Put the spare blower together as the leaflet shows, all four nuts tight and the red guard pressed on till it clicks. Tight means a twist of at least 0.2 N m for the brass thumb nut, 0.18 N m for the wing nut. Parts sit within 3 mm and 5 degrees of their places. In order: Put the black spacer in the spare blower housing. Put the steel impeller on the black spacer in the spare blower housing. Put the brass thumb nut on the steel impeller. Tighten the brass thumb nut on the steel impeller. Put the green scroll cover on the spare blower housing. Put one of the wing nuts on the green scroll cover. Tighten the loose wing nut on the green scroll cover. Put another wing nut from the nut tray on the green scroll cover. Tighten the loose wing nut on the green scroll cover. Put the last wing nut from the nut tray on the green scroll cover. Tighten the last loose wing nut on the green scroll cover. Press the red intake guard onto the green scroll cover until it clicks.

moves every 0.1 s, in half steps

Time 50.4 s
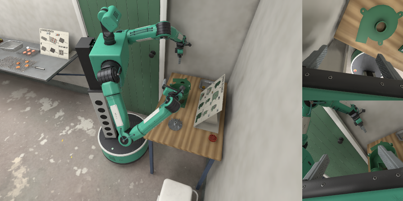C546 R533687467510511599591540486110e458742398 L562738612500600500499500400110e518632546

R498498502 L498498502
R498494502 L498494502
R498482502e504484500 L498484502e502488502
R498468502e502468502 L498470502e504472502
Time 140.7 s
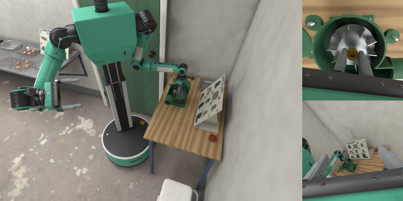C546 R423628383595511530523540411110e330683424 L559757526500600500447500415025e469703551

L501500502500542500500
L501500502498554500500
L501500502498554500500e516486545
L501500502500500500500
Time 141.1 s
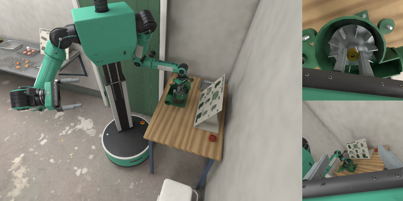C546 R423628384595511530523540411110e330683424 L559757525500600500422500437026e473701560

hold
hold
hold
hold
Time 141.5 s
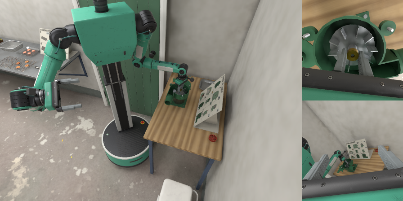C546 R423628383595511530523540411110e330683424 L559757525500600500429500430025e472702557

L501500502500500500515
L501500502500500500511
L500500502
L500486502
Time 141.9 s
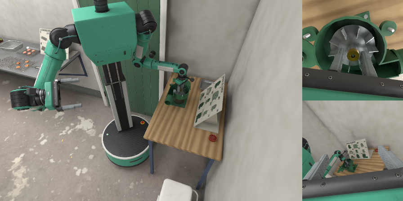C546 R423628384595511530523540411110e330683424 L559757526500600500429500430036e472702557

L499464504500502500500
L505454524500510500500
L512462552500520500500
L524478584498534500500
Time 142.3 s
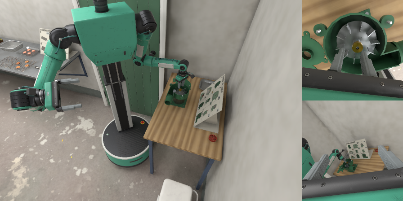C546 R423628383595511530523540411110e330683424 L560749530500600500424500436036e473699563

L530490608498546500500
L534502625500554500500
L534512625500558500500
L533522623500560500500e526440580
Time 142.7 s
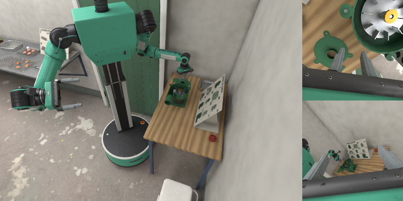C546 R423628384595511530523540411110e330683424 L567749555500600500405500469036e479688584

L531532620500560498500e528444566
L528550609499556498500e529456550
L525568596499552498500e533470532
L517570570500542498500e531486516
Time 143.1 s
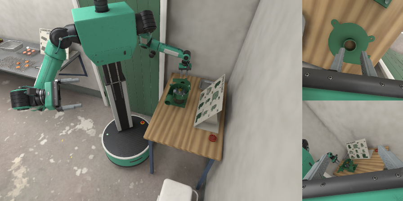C546 R423628384595511530523540411110e330683424 L574759578500600499401500510036e486678595

L509560539500528498500e524500502
L504540517500516500500
hold
hold
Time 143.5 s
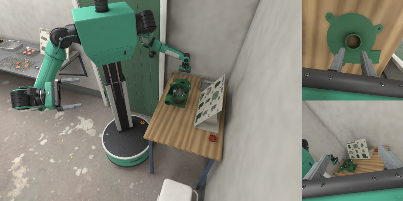C546 R423628384595511530523540411110e330683424 L575768583499600499403500524036e490678595

hold
L498500501500498498531
hold
L500500500500500500500
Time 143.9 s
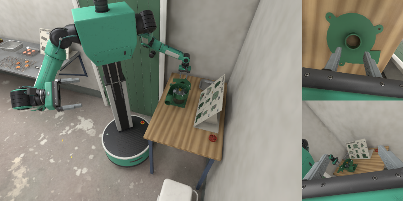C546 R423628384595511530523540411110e330683424 L575768583500600500403500524060e489678595

L500498500
hold
hold
hold
L498514501500490500500
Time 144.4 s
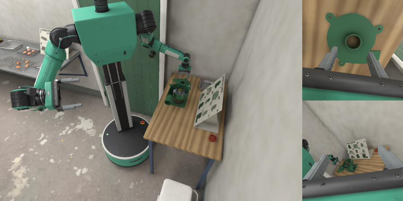C546 R423628384595511530523540411110e330683424 L575768583500600500403500523067e489678595

L496538499500474500500
L497558497500458500500
L497564495500450500500
L499556498502462500500
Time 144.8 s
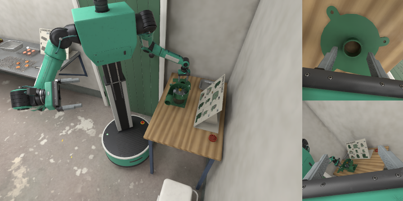C546 R423628384595511530523540411110e330683424 L575780582500600499400500493067e490685588

L498542500
L498532500500496500500
L498526501e506512483
L500518500
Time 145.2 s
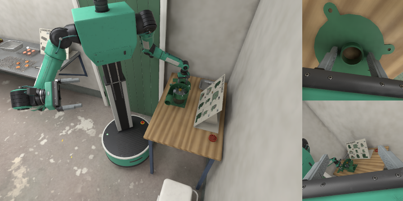C546 R423628384595511530523540411110e330683424 L574787582500600500401500489067e492689584

hold
hold
L500500502500500500460
L500500502500500500460
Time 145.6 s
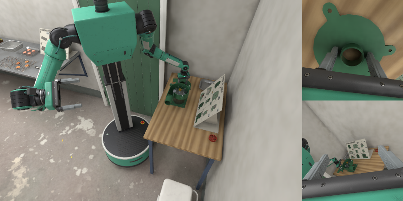C546 R423628384595511530523540411110e330683424 L574788582500600500401500489053e492689583

L500500502500500500460
L500498502500500500460
L500498502500500500490
L500498502500500500490
L500498502500500500490
L498484501500496500500
L498462501500492500500
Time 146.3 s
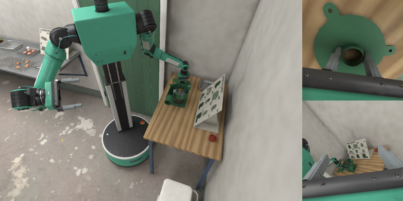C546 R423628384595511530523540411110e330683424 L574787582500600500401500488049e492689583

L499430498500480500500
L497400493500466500500
L496382483500454500500e457492506
L492378471500448500500e460502495
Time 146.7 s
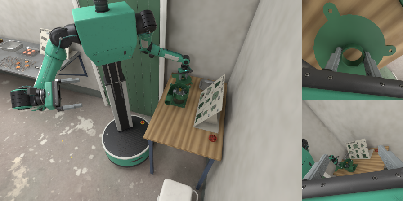C546 R423628384595511530523540411110e330683424 L574768580500600500406500466049e484686586

L487384450500444500500e463512481
L481396430500440502500e471522466
L474418408500438502500e476536445
L472444391500438502500e478548425
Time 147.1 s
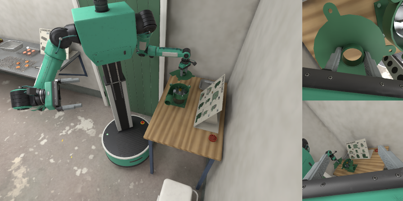C546 R423628384595511530523540411110e330683424 L570746566500600501429501429049e477691579

L469470380498440501500
L468490373498442501500
L469506378500448500500
L471516386500454500500
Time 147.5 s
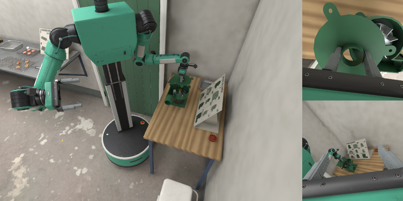C546 R423628383595511530523540411110e330683424 L564743540501600501465501406049e473701559

L474520410500464502500
L482518438498476501500
L491512467498488500500
hold
